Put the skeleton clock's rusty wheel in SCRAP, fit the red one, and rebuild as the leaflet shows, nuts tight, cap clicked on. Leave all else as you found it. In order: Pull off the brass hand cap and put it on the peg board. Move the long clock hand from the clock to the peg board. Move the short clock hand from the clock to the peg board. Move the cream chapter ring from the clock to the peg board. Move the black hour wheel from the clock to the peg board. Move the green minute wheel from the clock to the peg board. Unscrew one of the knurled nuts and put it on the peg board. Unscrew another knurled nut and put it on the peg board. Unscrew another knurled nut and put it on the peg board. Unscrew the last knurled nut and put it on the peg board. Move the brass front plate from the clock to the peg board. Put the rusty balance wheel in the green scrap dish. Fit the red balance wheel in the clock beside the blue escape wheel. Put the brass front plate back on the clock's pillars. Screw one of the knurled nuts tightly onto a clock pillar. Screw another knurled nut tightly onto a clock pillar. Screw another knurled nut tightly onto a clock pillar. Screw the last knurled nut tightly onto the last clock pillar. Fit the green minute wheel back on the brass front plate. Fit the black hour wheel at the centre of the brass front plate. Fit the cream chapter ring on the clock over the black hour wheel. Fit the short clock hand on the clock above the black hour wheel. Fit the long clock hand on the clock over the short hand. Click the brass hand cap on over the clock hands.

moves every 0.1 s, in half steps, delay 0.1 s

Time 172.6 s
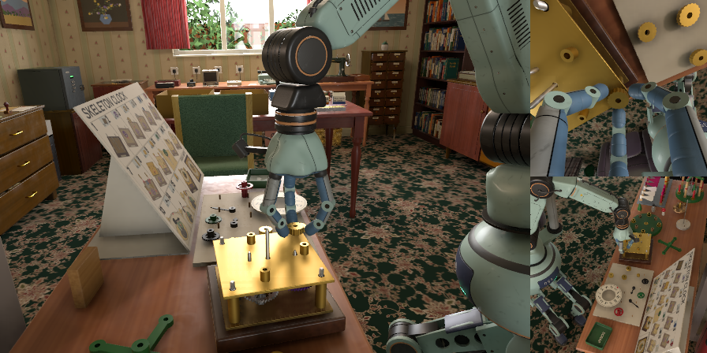C519 R511567383500600500579500561030t500477647i520511647m480512647e579461418

R500502500500494500500t500505500i495497500m504497500
R502502499500484500500
R502500499500448500500t500505500i495497500m505497500
R500500500500410500500t500500499m505497500
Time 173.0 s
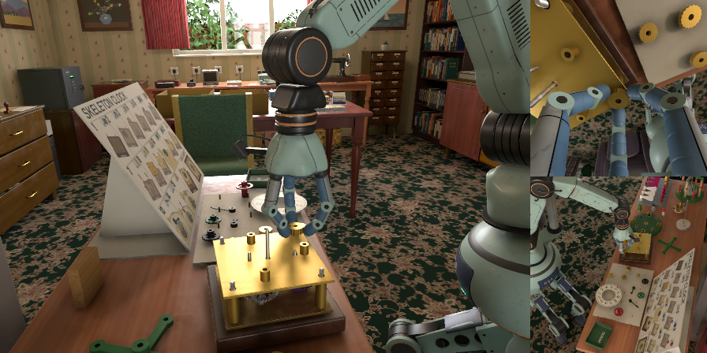C519 R511568383500600500576500565023t500480647i517510647m482510647e579461418

R500500500500392500500t500503499i496498498m503499499
R500500500500386500500t500507497i491495495m508496496
R500500500500386500500t500511496i487492493m512493493
R500500500500386500500t500512495i485491492m514492492
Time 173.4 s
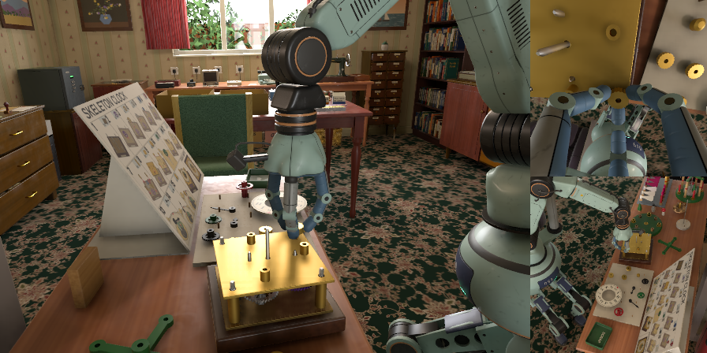C519 R511568383500600500512500599021t500481647i515509647m484509647e579461418

R500500500498388501500t500511495
R500498500498386501500i486490492m513493493
R500498500500386500500
R500500500500386500500m514494493
